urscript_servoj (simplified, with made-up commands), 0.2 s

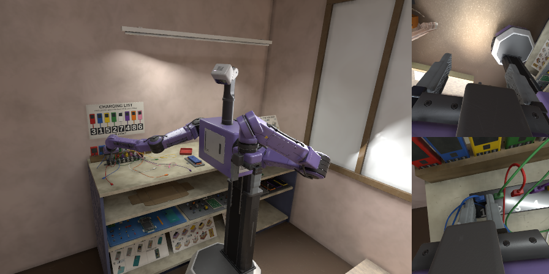R joints 69 8 -101 50 107 -63 61, 546 -712 58, 1 -64 -76, -100 0 -2, 21. L joints 69 105 145 116 37 165 124, 308 463 349, 0 0 -100, 0 -100 0, 94. Torso joints 752. Base. Camera 827 1034 753, -50 -81 -30, -85 52 4
right: servoj([1.1986, 0.1402, -1.7663, 0.8651, 1.8653, -1.1043, 1.0585])
right: rq_move(199)
left: servoj([1.2120, 1.8270, 2.5258, 2.0177, 0.6380, 2.8786, 2.1608])
left: rq_move(0)
set_torso([0.752])
set_base([0.000, 0.000, 0.0000])

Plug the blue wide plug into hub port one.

right: servoj([1.1971, 0.1378, -1.7657, 0.8693, 1.8666, -1.1017, 1.0558])
right: rq_move(174)
left: servoj([1.2115, 1.8263, 2.5268, 2.0186, 0.6375, 2.8793, 2.1615])
